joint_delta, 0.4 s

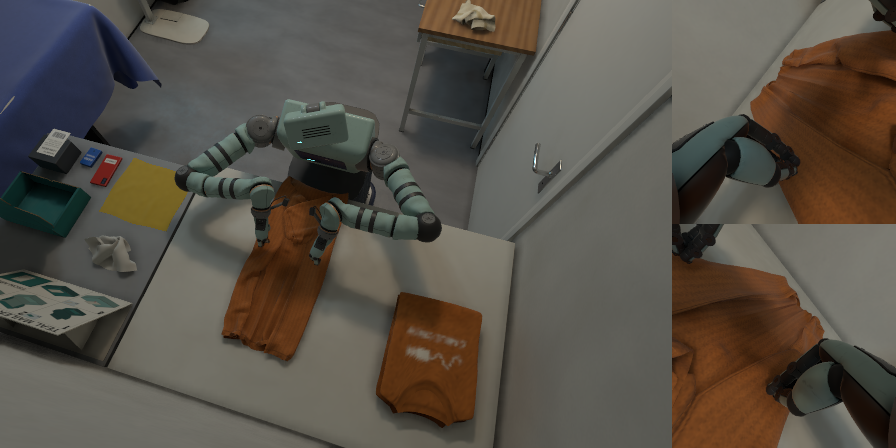R joints 92 60 -51 135 97 -120 121, 506 -98 43, 5 1 -100, 99 15 5, 0, tips 11 40 101, 19 37 104, 3 42 105. L joints 114 67 -76 134 90 -98 119, 517 92 49, 7 -1 -100, -99 15 -7, 0, tips 12 -39 103, 19 -43 105, 3 -40 105. Torso joints 75. Base. Camera 936 275 1315, -40 -11 -91, -29 96 1

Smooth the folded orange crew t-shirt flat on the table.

R461496489509450514494500t499501499i501499500m500497499 L470491482524463499530500t501496498i498504498m501501499 B500500500
